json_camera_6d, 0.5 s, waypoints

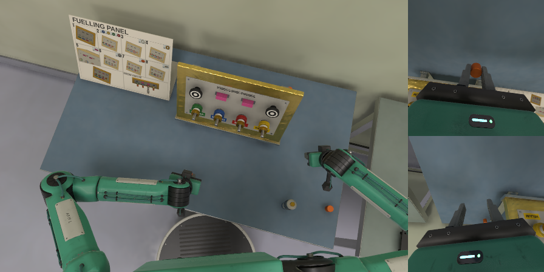R 420 72 1198, -2 -7 100, -100 8 -1, 51. L -58 153 1217, 11 -16 98, -97 -25 7, 25. Base. Camera 1324, 0 -26 -97
{"right": {"position": [0.420, 0.072, 1.198], "rotation": [0.080, 0.995, 0.066, -0.997, 0.081, -0.010], "gripper": 0.051}, "left": {"position": [-0.058, 0.153, 1.217], "rotation": [-0.231, 0.957, 0.177, -0.967, -0.246, 0.068], "gripper": 0.025}, "base": [0.000, 0.000, 0.000]}

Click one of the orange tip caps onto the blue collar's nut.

{"right": {"position": [0.420, 0.072, 1.198], "rotation": [0.080, 0.995, 0.066, -0.997, 0.081, -0.010], "gripper": 0.051}, "left": {"position": [0.002, 0.060, 1.168], "rotation": [-0.142, 0.720, 0.680, -0.965, -0.254, 0.067], "gripper": 0.000}, "base": [0.000, 0.000, 0.000]}
